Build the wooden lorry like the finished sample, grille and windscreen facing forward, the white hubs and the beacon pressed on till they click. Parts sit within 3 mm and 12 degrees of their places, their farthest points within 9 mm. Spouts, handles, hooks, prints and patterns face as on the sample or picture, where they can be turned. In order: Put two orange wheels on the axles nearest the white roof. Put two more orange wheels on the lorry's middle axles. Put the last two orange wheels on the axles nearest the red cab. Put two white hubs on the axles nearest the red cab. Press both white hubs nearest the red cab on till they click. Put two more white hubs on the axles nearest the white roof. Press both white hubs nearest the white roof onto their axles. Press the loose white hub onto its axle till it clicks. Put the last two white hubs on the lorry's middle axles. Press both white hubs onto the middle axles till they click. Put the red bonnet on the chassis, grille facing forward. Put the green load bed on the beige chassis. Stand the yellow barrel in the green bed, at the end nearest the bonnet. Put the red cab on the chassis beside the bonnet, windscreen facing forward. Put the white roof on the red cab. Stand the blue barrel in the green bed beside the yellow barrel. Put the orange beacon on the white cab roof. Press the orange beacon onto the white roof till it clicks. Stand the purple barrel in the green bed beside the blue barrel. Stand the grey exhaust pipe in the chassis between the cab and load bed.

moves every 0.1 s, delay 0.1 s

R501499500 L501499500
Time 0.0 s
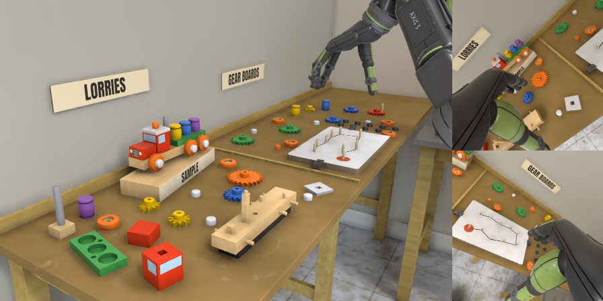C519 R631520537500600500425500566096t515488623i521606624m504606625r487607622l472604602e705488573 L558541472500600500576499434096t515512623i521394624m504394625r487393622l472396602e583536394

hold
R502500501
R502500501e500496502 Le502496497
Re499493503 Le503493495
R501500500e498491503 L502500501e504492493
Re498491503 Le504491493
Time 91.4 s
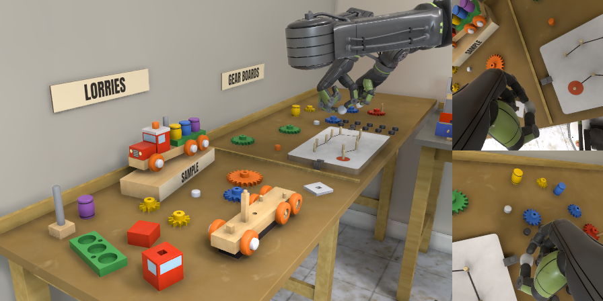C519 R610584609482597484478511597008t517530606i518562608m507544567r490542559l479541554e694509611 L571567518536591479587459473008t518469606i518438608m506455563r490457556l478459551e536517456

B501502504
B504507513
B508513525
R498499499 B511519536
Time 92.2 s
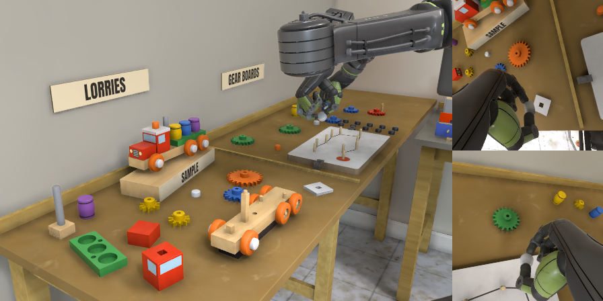C519 R570584592485597481459512590008t517530606i518562608m507544567r490542559l479541554e652509611 L550567495540591486591459491008t517469606i518438608m506455563r490457556l478459551e528517427

B521539573
B521541576
B521542578
B522542577
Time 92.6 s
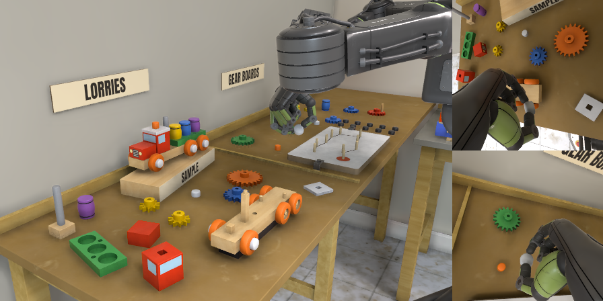C519 R529584563490597478439512579008t517530606i518562608m507544567r490542559l479541554e605509600 L532567464542591496590459512008t517469606i518438608m506455563r490457556l478459551e526517393

B522541575
B520540572
B519537568
B517533561
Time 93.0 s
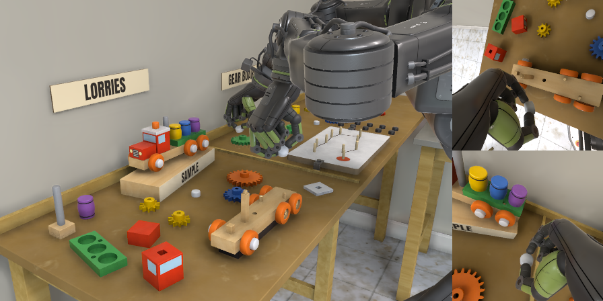C519 R497584526495597477423512563008t517530606i518562608m507544567r490542559l479541554e563509580 L521567430542591505585459531008t517469606i518438608m506455563r490457556l478459551e532517360

B515528553
B513523544
B511518534
B507512523
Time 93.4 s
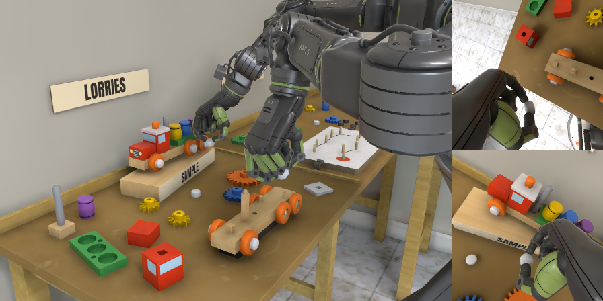C519 R482584500499597476415511552008t517530606i518562608m507544567r490542559l479541554e540509563 L519567408541591511580459543008t517469606i518438608m506455563r490457556l478459551e539517340

B504506512
hold
hold
hold
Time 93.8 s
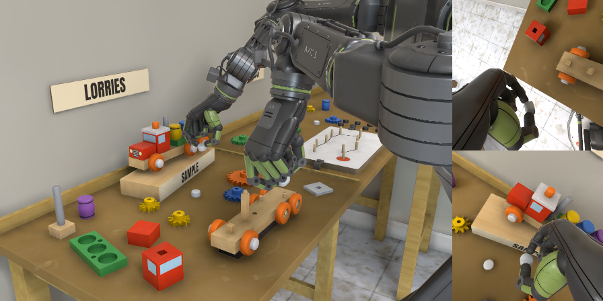C519 R480584497499597476414511550008t517530606i518562608m507544567r490542559l479541554e536509560 L519567406540591512579459545008t517469606i518438608m506455563r490457556l478459551e540517337

hold
hold
hold
hold
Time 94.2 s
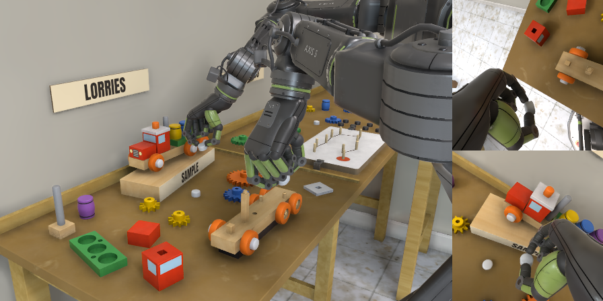C519 R480584496499597476414511550008t517530606i518562608m507544567r490542559l479541554e536509560 L519567405541591512579459545008t517469606i518438608m506455563r490457556l478459551e540517337

hold
hold
R507500495504508495500 L508506514501498500500
R512502489508516490500 L515514528504497500500
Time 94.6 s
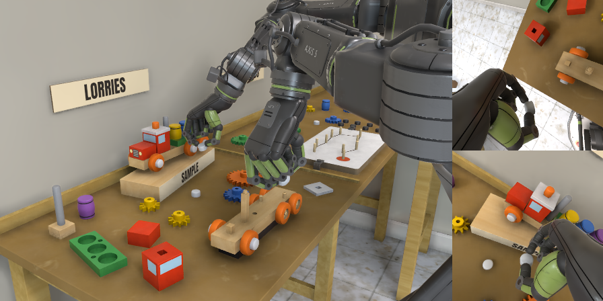C519 R481584496501598478417513554008t517530606i518562608m507544567r490542559l479541554e535509557 L520568408540591513579459545008t517469606i518438608m506455563r490457556l478459551e539518339

R514502485509519487500 L518518535506494500500
R516503485508520485500t499502499m500500501r500500501l500500501 L519519536509491500500
R517503485507520483500i500495498m499500500 L520520536512488500500
R517503486506520483500m500500499r500500499l500500499e484505467 L520520535514486501500
